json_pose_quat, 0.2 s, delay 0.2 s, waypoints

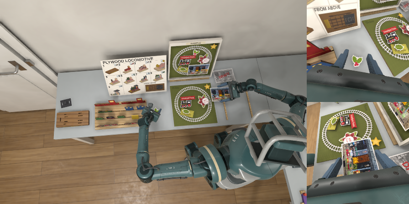R 428 -119 69, 20 67 -71, 96 -28 1, 99. L 482 344 72, 46 -53 -71, -76 -65 -1, 55. Base. Camera 142 474 1398, 28 -9 -96, -34 -94 -1
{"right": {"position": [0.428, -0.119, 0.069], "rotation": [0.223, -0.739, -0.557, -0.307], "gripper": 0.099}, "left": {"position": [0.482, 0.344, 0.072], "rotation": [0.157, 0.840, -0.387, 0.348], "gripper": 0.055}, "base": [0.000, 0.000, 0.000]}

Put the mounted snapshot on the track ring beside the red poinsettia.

{"right": {"position": [0.391, -0.023, 0.064], "rotation": [0.222, -0.748, -0.542, -0.312], "gripper": 0.094}, "left": {"position": [0.482, 0.343, 0.072], "rotation": [0.159, 0.839, -0.387, 0.348]}}
